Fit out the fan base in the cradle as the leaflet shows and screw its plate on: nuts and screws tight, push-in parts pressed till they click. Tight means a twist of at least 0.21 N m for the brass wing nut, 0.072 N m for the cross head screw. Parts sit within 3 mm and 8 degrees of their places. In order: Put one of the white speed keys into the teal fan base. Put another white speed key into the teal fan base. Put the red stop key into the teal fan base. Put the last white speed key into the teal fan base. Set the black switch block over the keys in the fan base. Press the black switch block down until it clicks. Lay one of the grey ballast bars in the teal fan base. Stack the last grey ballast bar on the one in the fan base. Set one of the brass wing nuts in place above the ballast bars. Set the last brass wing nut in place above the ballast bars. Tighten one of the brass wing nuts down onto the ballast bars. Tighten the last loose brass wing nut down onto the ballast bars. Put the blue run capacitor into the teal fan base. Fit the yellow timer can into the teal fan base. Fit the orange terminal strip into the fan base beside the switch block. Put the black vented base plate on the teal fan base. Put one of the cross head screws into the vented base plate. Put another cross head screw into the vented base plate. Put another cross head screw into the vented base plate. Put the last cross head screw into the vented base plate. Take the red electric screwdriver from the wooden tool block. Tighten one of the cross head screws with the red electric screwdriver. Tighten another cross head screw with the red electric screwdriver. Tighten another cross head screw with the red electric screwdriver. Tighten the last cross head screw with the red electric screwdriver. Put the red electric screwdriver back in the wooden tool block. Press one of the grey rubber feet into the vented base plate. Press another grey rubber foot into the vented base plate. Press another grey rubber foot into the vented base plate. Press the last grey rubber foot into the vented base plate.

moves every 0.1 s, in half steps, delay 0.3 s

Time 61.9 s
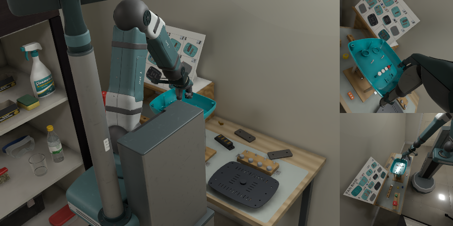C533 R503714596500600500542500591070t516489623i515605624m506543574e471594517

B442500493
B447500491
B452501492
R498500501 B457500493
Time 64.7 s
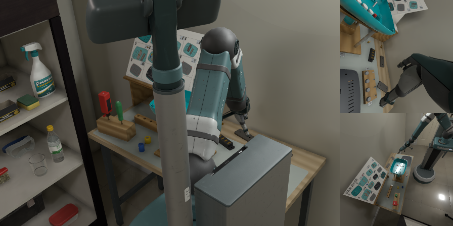C533 R558736586533594508500491600070t516489623i515605624m506543574e526615506

R489564571503474475500
R486564570504474473500
R483566571504474473500
R480570570505474474500
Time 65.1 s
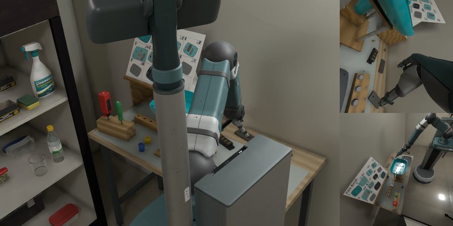C533 R557749601547587517478492597070t516489623i515605624m506543574e526630519

R472574571504476477500
R466576571503478481500
R461574569503482486500
R455572567505484490500
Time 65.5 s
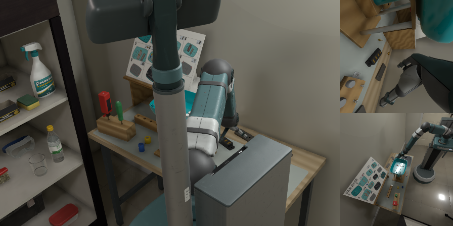C533 R555763617558576529459496591070t516489623i515605624m506543574e525649528

R455566556504488494500
R459554544501492497500
R473532525502494499500
hold
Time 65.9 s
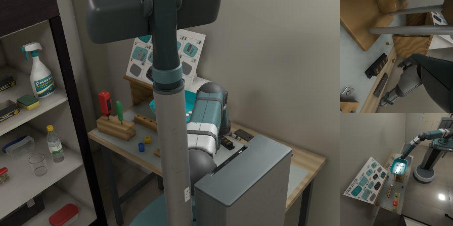C533 R548778632562569538447500585070t516489623i515605624m506543574e521672532

R494500502
hold
R498500501500500500500
hold
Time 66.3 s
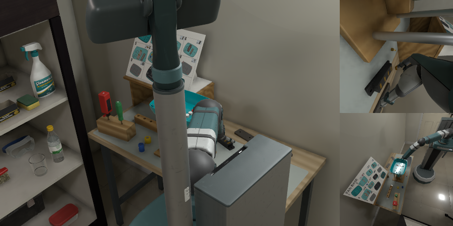C533 R543786638561567541444500583070t516489623i515605624m506543574e518685532

hold
R500514500499500503500
R497526499497502503500
R497530499
R497524499
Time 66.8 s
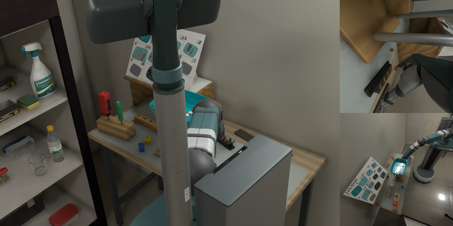C533 R543786638561567542444500583070t516489623i515605624m506543574e518685532

R499518498
R500512500
hold
hold
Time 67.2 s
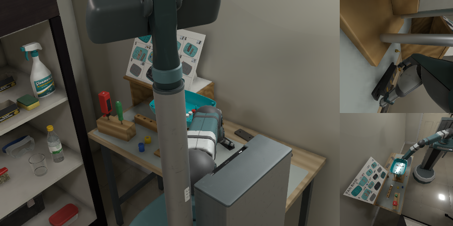C533 R542791638560569540444500583070t516489623i515605624m506543574e518691531

hold
hold
Rt500509501i500495501
hold
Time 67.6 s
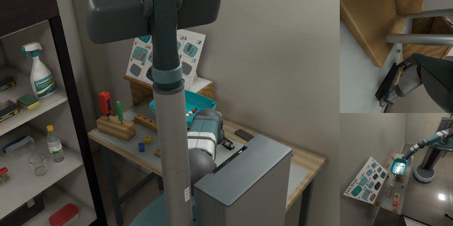C533 R542793638560569540444500583070t516489623i515605624m506543574e518693531

Rt500508501i500494501
Rt499506500i499494500
Rt500504501i500496501
Rt500505501i500496501m500500497
hold
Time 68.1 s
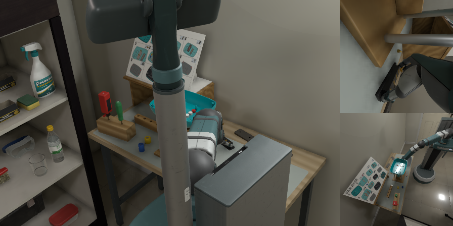C533 R542793638560569540444500583060t516497624i516599625m506543574e518693531

Rt500506501i500494501m500500497
Rm500500497
hold
hold
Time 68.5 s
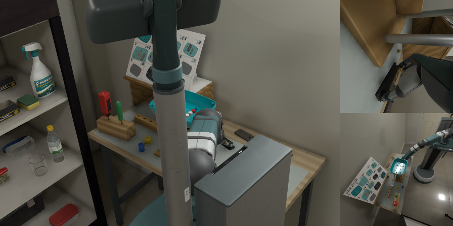C533 R542793638560569540444500583058t516497625i515597625m506543570e518693531

R503500497497506508500
R504498494492510514500
R506498493489512517500
R506498493489514517500
R505498491490514519500
R505498491490516519500
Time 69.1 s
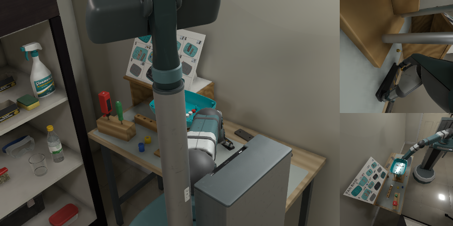C533 R543793637558573536447499585058t515498625i515597625m506543569e518692531

R506498493490516519500
R506498493491516516500
R506498493494516517500
R506498493494518517500
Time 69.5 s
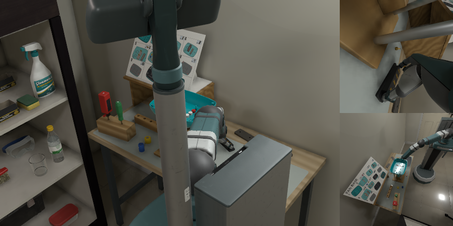C533 R543793635551582525457499590058t515498625i515598625m506543569e519690531

R508500493494518517500
R508500493494518517500
R506498493496518517500
R506498493496518517500
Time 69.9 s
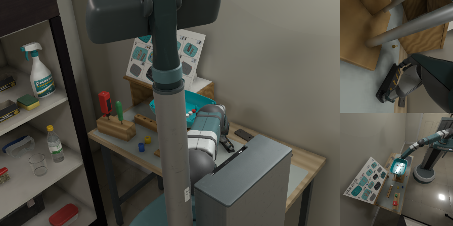C533 R545792633541590513470499595058t515498625i515598625m506543569e521690531

R506500493498518516500
R506500493498520516500
R506500493498520516500
R506500493500520515500
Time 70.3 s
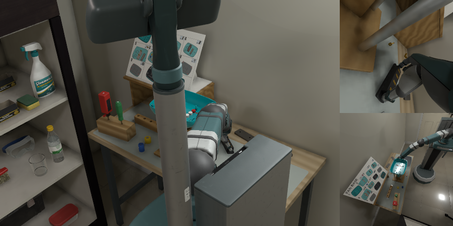C533 R545792632532594506482500598058t515498625i515598625m506543569e522690531

R506500493500520515500
R506498493500520515500
R506500493501520514500
R507500491501520514500
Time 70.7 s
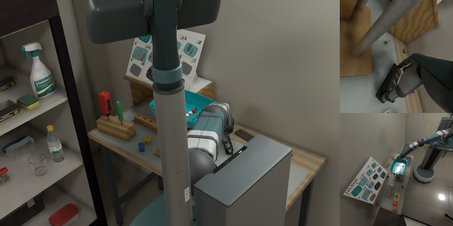C533 R546793630522598501496500600058t515498625i515598625m506543569e523690531

R505500491501520514500
R506500493501520514500
R506500493503520514500
R505500491503520514500
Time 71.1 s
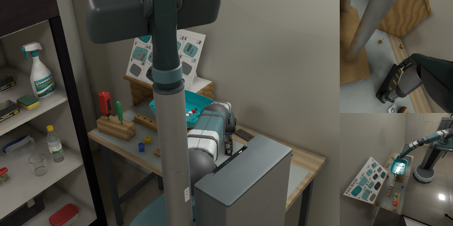C533 R547793628511599499511500599058t515498625i515598625m506543569e524688531

R505500491503520514500
R505500491505520513500
R505500491505520513500
R505502491505520513500
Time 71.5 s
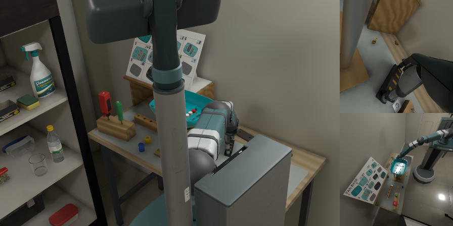C533 R548792627499600500528500596058t515498625i515598625m506543569e526685531

R505502491505520513500
R506500493504518511500
R502500495503510507500
R501502497
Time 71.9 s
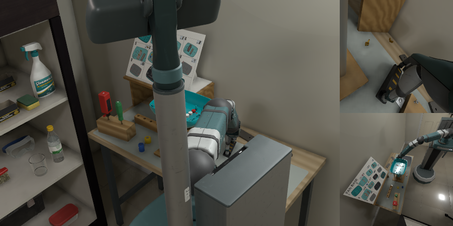C533 R548792625491599504540500592058t515498625i515598625m506543569e526683531

R499502498500500500500
hold
R500504500
hold
